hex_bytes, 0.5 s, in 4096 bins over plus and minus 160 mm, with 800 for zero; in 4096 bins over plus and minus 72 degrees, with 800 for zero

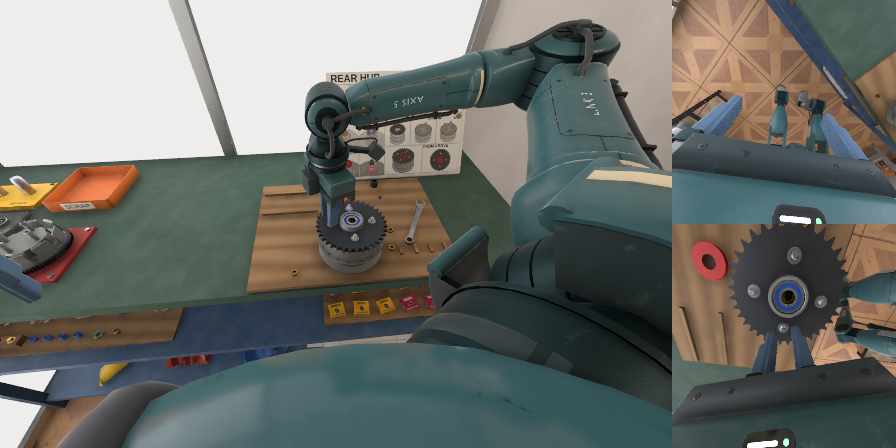R -13 356 363, 0 100 0, 46 0 -89, 22. L -353 223 86, 0 100 0, 79 0 62, 110. Base. Head -38 47. Camera 484, 0 73 69, 100 0 0

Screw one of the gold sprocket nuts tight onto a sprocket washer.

3EF8C9A217FA7FC859CDE800800800800800800000800800800800800
